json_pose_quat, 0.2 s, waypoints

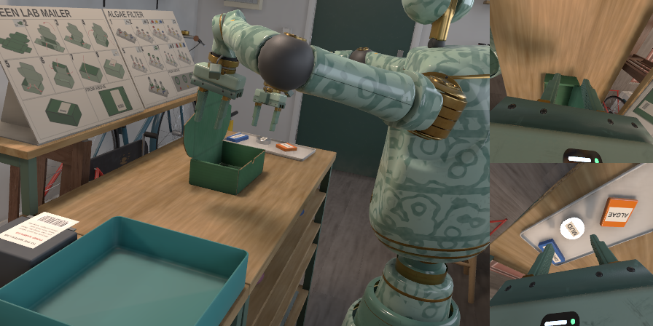R 580 -403 907, 6 20 -98, -94 35 1, 70. L 543 202 1049, 17 -1 -99, 99 -2 17, 41. Base. Camera 128 1212 1321, 28 -90 -32, -94 -33 11
{"right": {"position": [0.580, -0.403, 0.907], "rotation": [0.083, -0.568, 0.816, 0.065], "gripper": 0.070}, "left": {"position": [0.543, 0.202, 1.049], "rotation": [0.064, 0.713, 0.696, 0.055], "gripper": 0.041}, "base": [0.000, 0.000, 0.000]}

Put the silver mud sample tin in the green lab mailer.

{"right": {"position": [0.576, -0.406, 0.880]}}
